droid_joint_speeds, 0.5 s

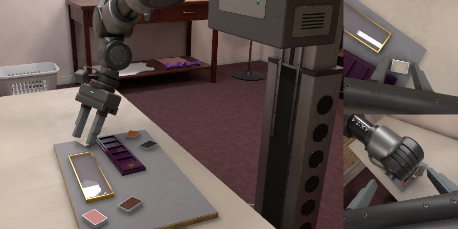R joints 94 37 -73 143 -66 -21 -39, 442 -57 306, 42 65 -63, 81 -58 -5, 110. L joints 90 -7 -120 81 -72 -23 23, 583 36 37, 45 18 -87, 36 -93 0, 48. Torso joints 695. Camera 741 890 427, -39 -85 -37, -91 41 1

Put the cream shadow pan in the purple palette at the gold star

[0.00, 0.00, 0.00, 0.00, 0.00, 0.00, 0.00, 0.00, -0.01, 0.00, 0.00, -0.01, 0.00, 0.00, -0.01, 0.77, 0.000]
